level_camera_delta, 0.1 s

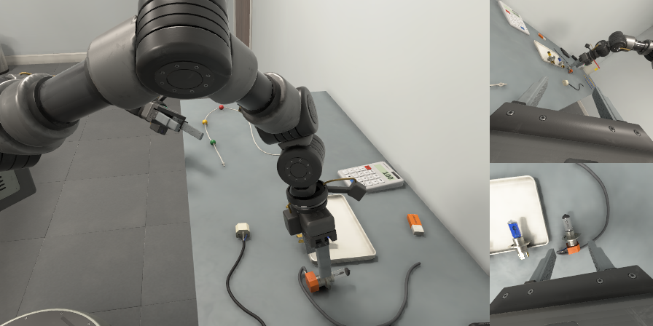R 137 545 518, 21 97 -12, 21 -16 -97, 62. L -145 482 894, 73 7 -68, -52 -60 -61, 85. Camera 616, 0 54 84, 100 -1 0

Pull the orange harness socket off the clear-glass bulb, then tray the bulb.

R499499500500500500500 L499500500500500500500
